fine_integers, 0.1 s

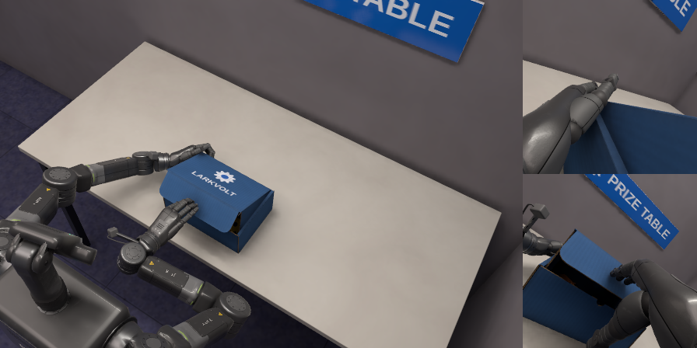R 442 34 952, 65 -3 -76, 76 -4 65, 96, tips 15 -12 123, 21 106 124, 4 108 126, -13 107 122, -28 105 102. L 692 108 881, 15 -93 -34, -96 -6 -27, 0, tips 65 -96 80, 23 -80 105, 4 -84 111, -13 -78 106, -31 -68 91. Base. Camera -141 -565 2297, 52 29 -81, 54 -84 4
44175,3367,95222,18468,17656,6541,9600,1484,-1238,12294,2115,10555,12428,437,10752,12600,-1301,10704,12171,-2818,10453,10213,69179,10849,88112,14359,-16295,12886,0,6467,-9571,7971,2305,-8038,10476,437,-8421,11092,-1324,-7835,10577,-3118,-6762,9090,0,0,0

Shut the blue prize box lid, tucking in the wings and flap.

43227,3389,96989,18844,18202,5954,9552,1493,-1182,12245,2109,10626,12395,493,10716,12571,-1295,10716,12169,-2814,10469,10222,69146,10825,88110,14384,-16261,12891,0,6435,-9555,8021,2311,-8053,10476,434,-8426,11086,-1313,-7796,10537,-3095,-6623,9095,-14,-3,-1
